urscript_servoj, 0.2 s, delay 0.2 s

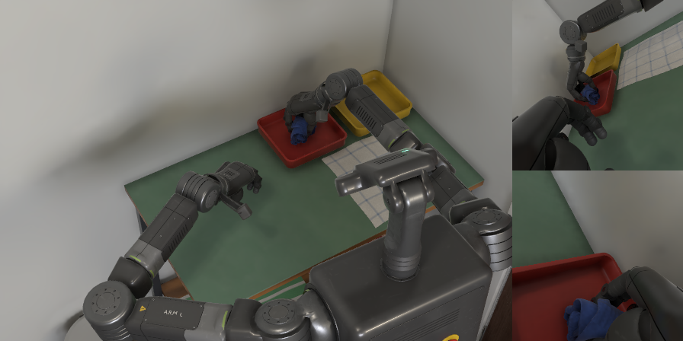R joints 67 16 -33 47 55 -68 -30, 693 -178 26, 0 0 -100, 77 64 0, 15, tips 15 28 125, 24 57 126, 6 58 126, -10 41 64, -21 39 59. L joints 78 51 -73 113 83 -45 -2, 479 80 132, 13 -23 -97, -47 84 -26, 34, tips 15 -22 125, 24 -71 125, 7 -72 125, -10 -40 66, -22 -39 59. Torso joints 242. Base. Camera -581 574 1588, 58 -29 -76, -45 -89 -1
servoj([1.1671, 0.2851, -0.5811, 0.8239, 0.9649, -1.1808, -0.5291]) # right
rq_move(214) # right
set_thumb([0.015, 0.028, 0.125]) # right
set_index([0.024, 0.057, 0.126]) # right
set_middle([0.006, 0.058, 0.126]) # right
set_ring([-0.010, 0.041, 0.064]) # right
set_little([-0.021, 0.039, 0.059]) # right
servoj([1.3531, 0.8971, -1.2679, 1.9727, 1.4429, -0.7901, -0.0379]) # left
rq_move(164) # left
set_thumb([0.015, -0.022, 0.125]) # left
set_index([0.024, -0.071, 0.125]) # left
set_middle([0.007, -0.072, 0.125]) # left
set_ring([-0.010, -0.040, 0.066]) # left
set_little([-0.022, -0.039, 0.059]) # left
set_torso([0.242])
set_base([0.000, 0.000, 0.0000])

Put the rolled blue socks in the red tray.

servoj([1.1659, 0.2857, -0.5809, 0.8255, 0.9647, -1.1800, -0.5283]) # right
rq_move(136) # right
set_thumb([0.015, 0.014, 0.125]) # right
set_index([0.024, 0.077, 0.126]) # right
set_middle([0.006, 0.079, 0.126]) # right
set_ring([-0.010, 0.041, 0.065]) # right
set_little([-0.021, 0.039, 0.060]) # right
rq_move(165) # left
set_index([0.024, -0.071, 0.126]) # left
set_little([-0.021, -0.040, 0.058]) # left
set_base([0.000, 0.000, -0.0001])
